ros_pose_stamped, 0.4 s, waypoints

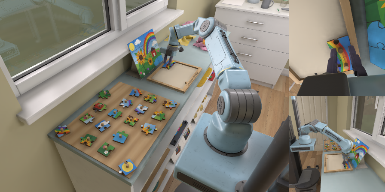R 523 -463 840, 4 24 -97, 99 -13 1, 25. Base. Camera 72 604 1504, 40 -67 -63, -86 -51 0
pose: {position: {x: 0.5233, y: -0.4631, z: 0.8397}, orientation: {x: -0.746, y: -0.654, z: -0.095, w: 0.077}}
gripper: {position: 0.0247}
base: {forward: 0.0000, left: 0.0000, turn_left: 0.000}

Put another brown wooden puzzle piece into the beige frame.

pose: {position: {x: 0.5245, y: -0.4465, z: 0.8704}, orientation: {x: -0.767, y: -0.631, z: -0.092, w: 0.071}}
base: {forward: 0.0000, left: -0.0001, turn_left: 0.000}
